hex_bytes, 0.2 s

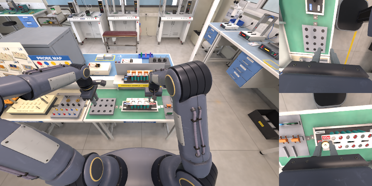R 91 605 436, 0 100 -1, -100 0 -2, 23. L -272 511 367, 0 100 0, 0 0 -100, 30. Base. Head 0 50. Camera 698, 0 77 64, 100 0 0

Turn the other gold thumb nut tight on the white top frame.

8008008008018039F7FFE800800800800800800BA8800800800800800
